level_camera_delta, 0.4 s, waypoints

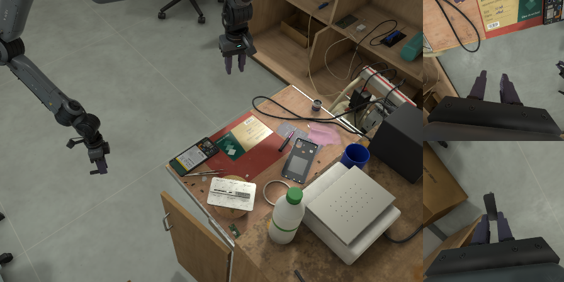R -438 1194 760, 6 97 -25, -21 25 94, 20. L 66 799 890, 0 100 0, -96 0 -26, 32. Camera 1696, -1 80 60, 100 1 0

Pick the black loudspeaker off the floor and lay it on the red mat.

R629395451471453487497 L500500500
